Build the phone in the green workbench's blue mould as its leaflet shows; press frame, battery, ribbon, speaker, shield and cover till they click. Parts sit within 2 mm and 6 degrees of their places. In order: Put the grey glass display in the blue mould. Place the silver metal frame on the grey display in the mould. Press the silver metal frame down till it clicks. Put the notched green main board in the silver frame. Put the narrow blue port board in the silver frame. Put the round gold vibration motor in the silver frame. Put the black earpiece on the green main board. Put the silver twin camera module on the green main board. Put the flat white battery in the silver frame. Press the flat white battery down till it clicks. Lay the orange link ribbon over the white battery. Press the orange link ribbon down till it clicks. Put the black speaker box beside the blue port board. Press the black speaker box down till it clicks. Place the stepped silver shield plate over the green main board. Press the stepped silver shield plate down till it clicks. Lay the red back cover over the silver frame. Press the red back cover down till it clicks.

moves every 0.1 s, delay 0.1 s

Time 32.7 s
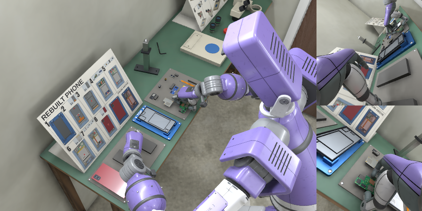C552 R536786474498600501412497548026t516519607i516575607m506543574r490540566e623769487 L480772418474584547482544412055t515501625i515406626m506456574r490460566e520731310

Rt501504500i501496501
hold
Ri501495501
Rt500502500i500495500
Ri500495500
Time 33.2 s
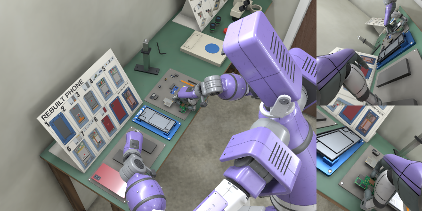C552 R536786474498600501412497548020t517523607i517571608m506543574r490540566e623769487 L480772418474584547482544412055t515501625i515406626m506456574r490460566e520731310

Rt500502500i500495500
Rt500499499i500499499
Rt500501499i500498499m500500498r500500498
Rm500500497r500500497
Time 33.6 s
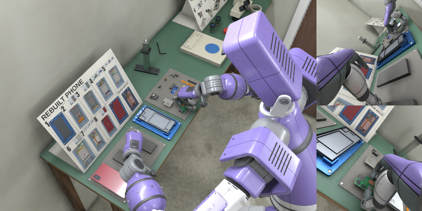C552 R536786474498600501412497548018t517523607i517568608m506543574r490540566e623769487 L480772418474584547482544412055t515501625i515406626m506456574r490460566e520731310

Rt500503499i500497499m500500497
Rt500502500m500500497r500500497
hold
hold
